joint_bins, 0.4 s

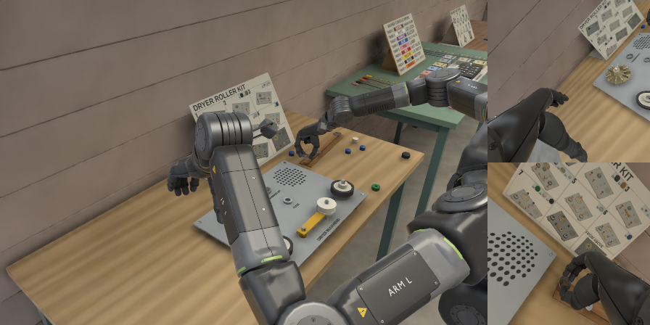R joints 82 45 -103 76 63 -40 42, 610 -286 48, 0 0 -100, 100 9 0, 20, tips 15 28 124, 24 65 125, 6 62 125, -10 42 56, -22 42 51. L joints 58 73 -28 109 81 -86 14, 438 379 305, 0 0 -100, -97 25 0, 96, tips 15 12 123, 21 -106 124, 4 -106 125, -13 -107 122, -28 -104 102. Torso joints 361. Base. Camera -23 797 774, 56 -65 -52, -76 -65 -1

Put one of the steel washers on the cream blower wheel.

137 103 128 147 111 104 162 15 128 128 128 128 128 128 128 128 128 127 129 128 128 128 128 129 128 128 128 128 127 128 255 128 128 128 128 128 128 128 128 128 128 128 128 128 128 128 127 128 128 128
